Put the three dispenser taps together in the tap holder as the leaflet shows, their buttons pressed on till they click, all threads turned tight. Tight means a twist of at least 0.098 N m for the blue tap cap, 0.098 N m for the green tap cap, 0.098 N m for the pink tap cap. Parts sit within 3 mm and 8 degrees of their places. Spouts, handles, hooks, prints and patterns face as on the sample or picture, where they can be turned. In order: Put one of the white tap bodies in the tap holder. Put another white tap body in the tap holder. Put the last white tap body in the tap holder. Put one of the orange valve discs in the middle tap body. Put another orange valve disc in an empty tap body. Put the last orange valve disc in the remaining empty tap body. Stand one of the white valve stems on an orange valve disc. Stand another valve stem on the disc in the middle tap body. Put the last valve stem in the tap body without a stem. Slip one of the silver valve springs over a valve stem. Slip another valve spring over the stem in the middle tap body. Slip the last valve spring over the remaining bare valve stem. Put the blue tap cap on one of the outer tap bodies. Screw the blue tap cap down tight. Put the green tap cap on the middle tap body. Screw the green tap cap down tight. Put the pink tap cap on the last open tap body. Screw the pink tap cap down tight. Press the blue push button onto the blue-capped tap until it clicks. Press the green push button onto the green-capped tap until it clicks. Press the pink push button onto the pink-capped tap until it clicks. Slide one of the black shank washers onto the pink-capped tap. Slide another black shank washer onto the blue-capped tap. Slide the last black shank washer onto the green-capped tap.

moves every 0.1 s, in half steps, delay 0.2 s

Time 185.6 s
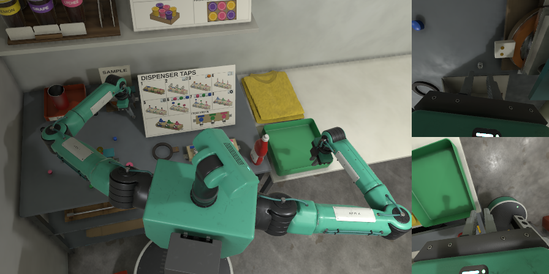C558 R656818426500600500515500401017e685755337 L442846500526597499504500600028e387782417

L504508496
L502510496
L502510498
L502510498
L500510498
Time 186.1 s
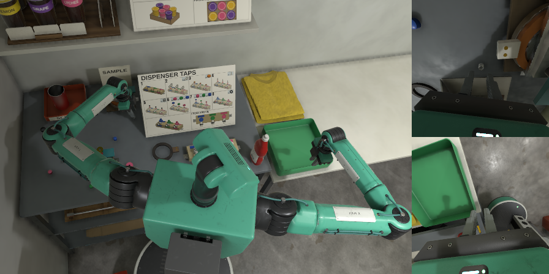C558 R656818426500600500515500401017e685755337 L443849499526597499504500600028e387783417

L500510498
L500510496
L500510496
L500510498
L500510498
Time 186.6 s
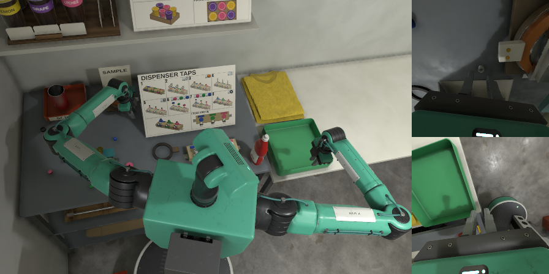C558 R656818426500600500515500401017e685755337 L443852499526597499504500600028e388784417

L500510498
L498510500
L498510500
L500506498
L500504498
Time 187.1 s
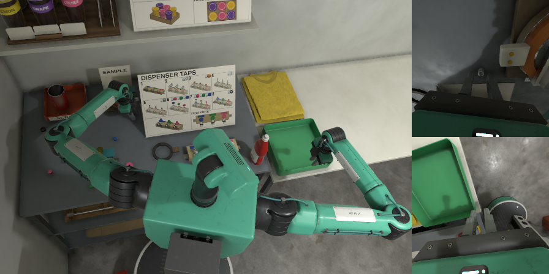C558 R656818426500600500515500401017e685755337 L443855499526597499504500600028e389785418

hold
L498500498502500500482
hold
hold
L500498498
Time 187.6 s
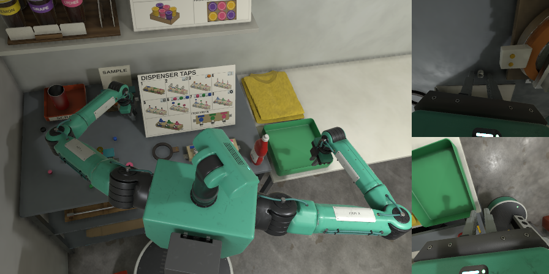C558 R656818426500600500515500401017e685755337 L443856499526597500504499600014e389785417

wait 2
L498486498
L498470496
L492450481500506500500
L486436462502514502500
L483430438502520502500
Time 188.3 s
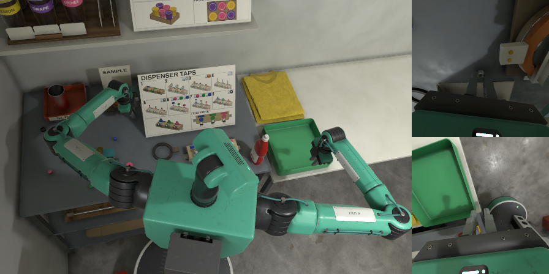C558 R656818426500600500515500401017e685755337 L443851498525597499505499600013e387783416

L487434416502522502500
L501442403502522502500
L521452402502522502500
L550462409500524502500
L573472421500524502500
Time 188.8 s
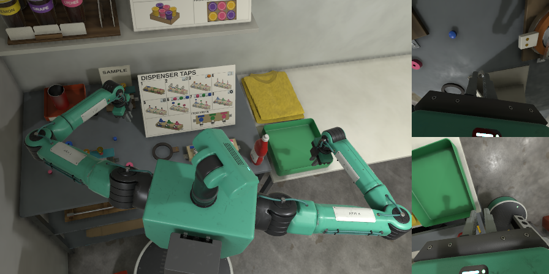C558 R656817425500600500515500401017e685755337 L442835478522597498524497597013e375773404

L591480438502524502500
L602486451502524502500
L607490463500524502500e544528559
L608492470500524500500
L609492476502524500500
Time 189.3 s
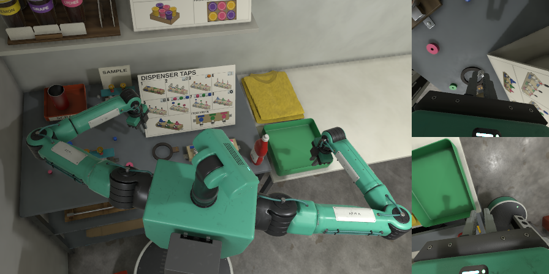C558 R656818426500600500515500401017e685755337 L466830463519598494544497590013e380777411

L609494480502524502500
L610494484502522502500
L610496484502522500500
L610498486502524500500
L610498486502524500500
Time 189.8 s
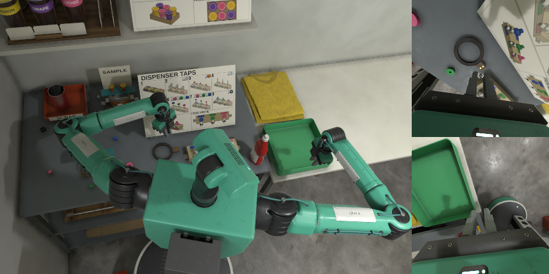C558 R656818426500600500515500401017e685755337 L495829458516598492562497578013e400785429

L610496486500524500500e604510560
L608496486500524500500
L608498484500524500500
L606500483502524500500
L595500482502522500500
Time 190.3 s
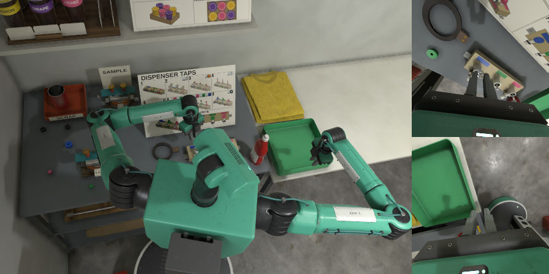C558 R656818426500600500515500401017e685755337 L525829455513598488578497563013e427789444

L578502482500518500500
L558508484500514500500
L540512486500510498500
L521512492500506498500
L507510495500504500500
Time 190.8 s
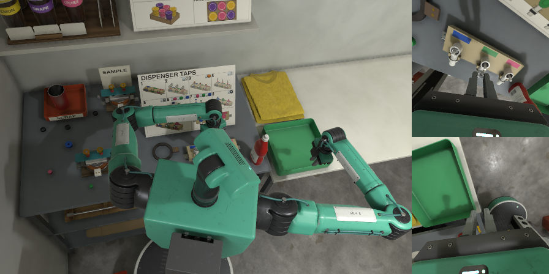C558 R656818426500600500515500401017e685755337 L544830451510599487587498550013e447790448

L500506498
hold
hold
hold
hold
hold
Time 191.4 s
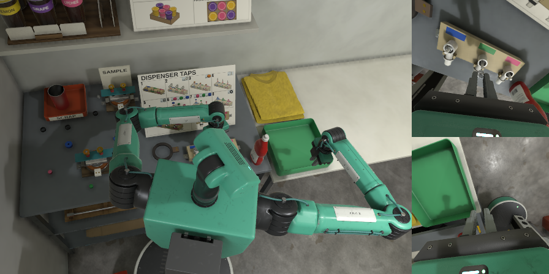C558 R656818426500600500515500401017e685755337 L545832451510599487587498548013e448791448

L496498498
hold
L496498498
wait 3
L498502502
L500504504
L500508504502500500500
L500508502
L500508500
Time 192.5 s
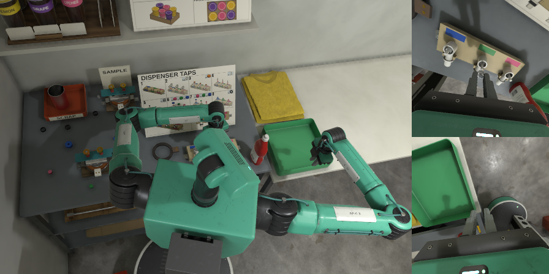C558 R656818426500600500515500401017e685755337 L546833451510599487587498548013e448791448

L498508500
L498510500
L496510500
L498510500
L498508500
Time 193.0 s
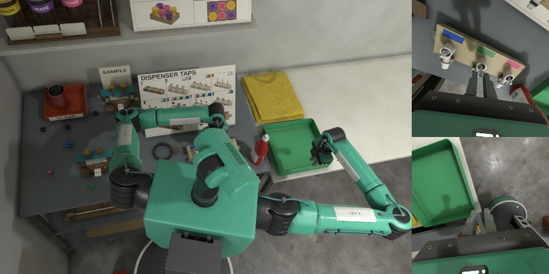C558 R656818426500600500515500401017e685755337 L546836452510599487587498548013e448792448

L498508500
L496508500
L496510500
L498510498
L498510498
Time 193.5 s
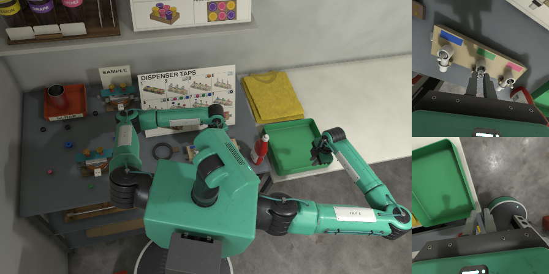C558 R656818426500600500515500401017e685755337 L546839452510599487587498548013e448793447

L498508500
L498506500
L498504500
hold
hold
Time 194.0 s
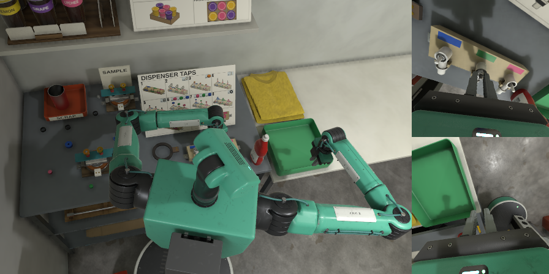C558 R656818426500600500515500401017e685755337 L546841452510599487588498548013e448794447

hold
L498498498500500500510
L496498498500500500508
hold
hold
hold
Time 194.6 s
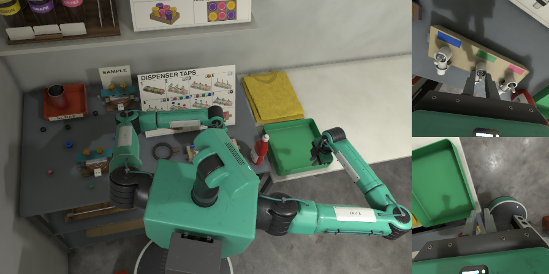C558 R656818426500600500515500401017e685755337 L545841452510599487587498548021e448794447

hold
L498486498
L496474500
L483458504502504498500
L465454508506510497507
L432462515509518495500
L403476522511522493500
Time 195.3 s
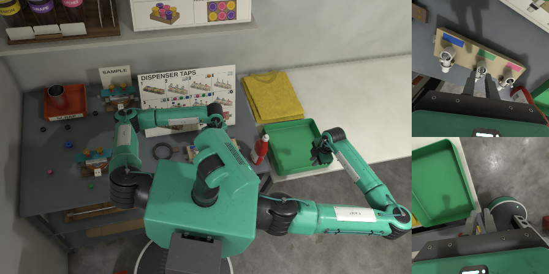C558 R656818426500600500515500401017e685755337 L542834453510599489589496546029e445791448

L387488526513524491500
L385496526515524492500
L387500524515524494500
L389500522515524496500
L389502524515524496500
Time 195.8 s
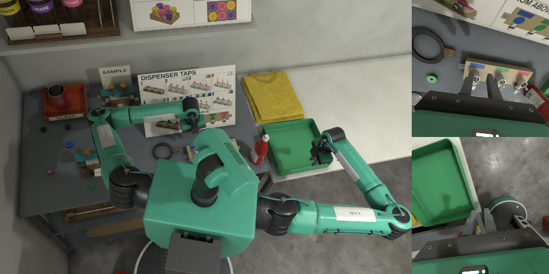C558 R656818426500600500515500401017e685755337 L515831460515599498596486525028e416786440

L387502524515524496500
L387504524515522496500
L387504526515522496500e413462432
L387504526514522498500
L387504526514520498500
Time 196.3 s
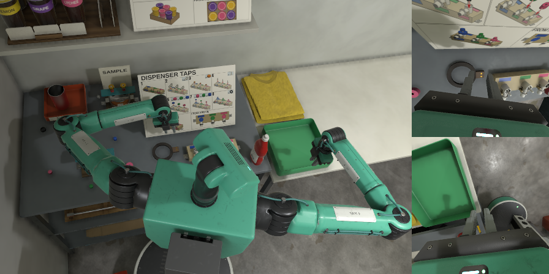C558 R656818426500600500515500401017e685755337 L486832467520598507598480502028e391778423

L390504526514520498500
L390504530514520498500
L390504532514520500500
L388504532514520500500
L390504534514520500500
